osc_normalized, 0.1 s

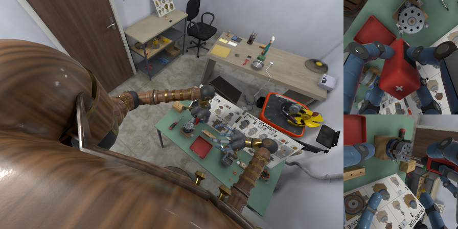R 501 -87 297, -2 79 -62, 70 45 56, 116, tips 0 -68 179, 67 0 179, 0 67 179, -67 0 179. L 540 91 334, -1 0 -100, 18 98 0, 35, tips 0 27 179, 29 -1 179, 0 -27 179, -26 -1 178. Base. Camera 93 34 1137, 41 25 -88, 51 -86 0

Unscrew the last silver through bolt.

[0.000, 0.000, 0.000, 0.000, 0.000, 0.000, -0.19, 0.000, 0.000, 0.000, 0.000, 0.000, 0.000, 0.000, 0.000, 0.000, 0.000, 0.000, 0.000, 0.000, 0.001, -0.014, 0.000, 0.000, 0.000, 0.80, 0.000, 0.000, 0.000, 0.000, 0.000, 0.000, 0.000, 0.000, 0.000, 0.000, 0.000, 0.000, 0.000, 0.000, 0.000]
